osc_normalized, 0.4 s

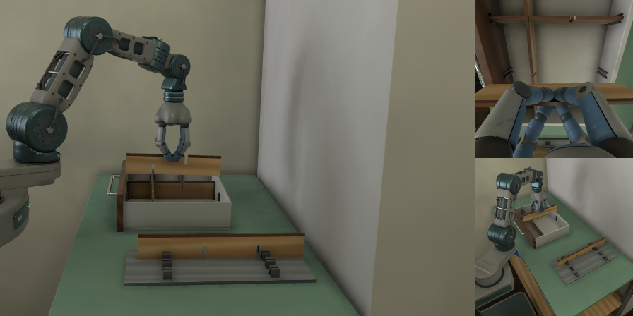R 544 324 175, 0 -4 -100, 70 -71 2, 7, tips 0 -13 155, 13 0 157, 0 13 157, -13 0 156. Base. Camera 458 -1454 534, 15 97 -20, 99 -15 4

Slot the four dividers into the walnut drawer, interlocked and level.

[0.009, -0.001, -0.041, -0.042, -0.031, -0.001, 1.00, 0.000, 0.000, 0.000, 0.000, 0.000, 0.000, 0.000, 0.000, 0.000, 0.000, 0.000, 0.000, 0.000, 0.000, 0.000]
